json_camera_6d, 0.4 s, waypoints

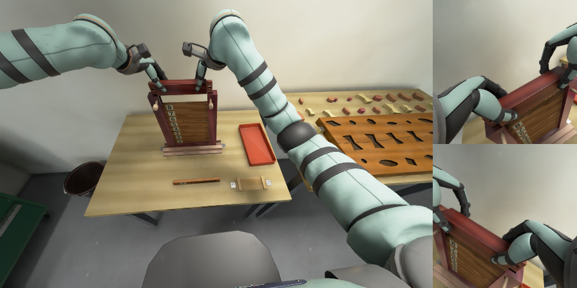R -61 -201 482, -38 58 72, -9 -80 59, 24, tips 14 19 107, 17 56 107, 4 56 107. L -171 -193 475, 40 52 76, 8 80 -59, 24, tips 12 -20 106, 17 -57 107, 3 -57 108. Base. Camera 1344, 2 -60 -80
{"right": {"position": [-0.061, -0.201, 0.482], "rotation": [-0.920, -0.158, -0.358, -0.093, -0.800, 0.593], "gripper": 0.024, "thumb": [0.014, 0.019, 0.107], "index": [0.017, 0.056, 0.107], "middle": [0.004, 0.056, 0.107]}, "left": {"position": [-0.171, -0.193, 0.475], "rotation": [0.915, -0.298, -0.274, 0.085, 0.803, -0.590], "gripper": 0.024, "thumb": [0.012, -0.020, 0.106], "index": [0.017, -0.057, 0.107], "middle": [0.003, -0.057, 0.108]}, "base": [0.000, 0.000, 0.000]}

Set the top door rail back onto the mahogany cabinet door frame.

{"right": {"position": [-0.061, -0.197, 0.488], "rotation": [-0.921, -0.164, -0.353, -0.085, -0.800, 0.594], "gripper": 0.009, "thumb": [0.015, 0.050, 0.098], "index": [0.017, 0.041, 0.103], "middle": [0.004, 0.041, 0.101]}, "left": {"position": [-0.169, -0.189, 0.480], "rotation": [0.915, -0.292, -0.279, 0.076, 0.803, -0.592], "gripper": 0.009, "thumb": [0.013, -0.047, 0.098], "index": [0.017, -0.042, 0.104], "middle": [0.004, -0.045, 0.104]}, "base": [0.000, 0.000, 0.000]}
